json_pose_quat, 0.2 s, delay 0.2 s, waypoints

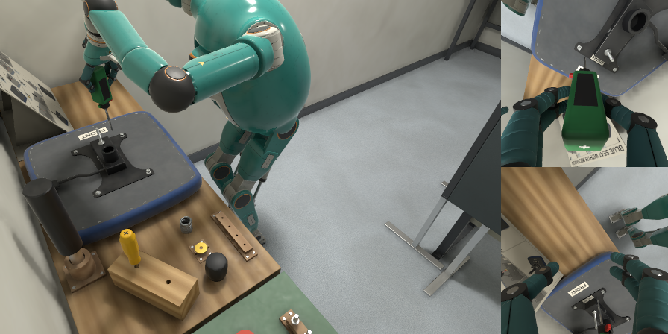R 417 -188 989, 0 -1 -100, -89 46 0, 75, tips 0 -47 145, 12 46 147, -12 46 146. L 481 24 1017, 21 -28 -94, 81 58 0, 35, tips 0 27 145, 12 -26 146, -12 -26 146. Base. Camera 535 989 1523, -37 -63 -68, -88 48 4
{"right": {"position": [0.417, -0.188, 0.989], "rotation": [0.003, 0.519, -0.855, 0.003], "gripper": 0.075, "thumb": [0.000, -0.047, 0.145], "index": [0.012, 0.046, 0.147], "middle": [-0.012, 0.046, 0.146]}, "left": {"position": [0.481, 0.024, 1.017], "rotation": [0.158, 0.451, 0.875, -0.079], "gripper": 0.035, "thumb": [0.000, 0.027, 0.145], "index": [0.012, -0.026, 0.146], "middle": [-0.012, -0.026, 0.146]}, "base": [0.000, 0.000, 0.000]}

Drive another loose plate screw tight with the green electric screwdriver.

{"right": {"position": [0.417, -0.188, 0.990], "rotation": [0.003, 0.522, -0.853, 0.003], "thumb": [0.000, -0.047, 0.146]}, "left": {"position": [0.456, 0.029, 1.010], "rotation": [0.155, 0.458, 0.871, -0.083], "gripper": 0.022, "thumb": [0.000, -0.005, 0.133], "index": [0.012, 0.001, 0.136], "middle": [-0.012, 0.001, 0.136]}, "base": [0.001, 0.001, 0.000]}
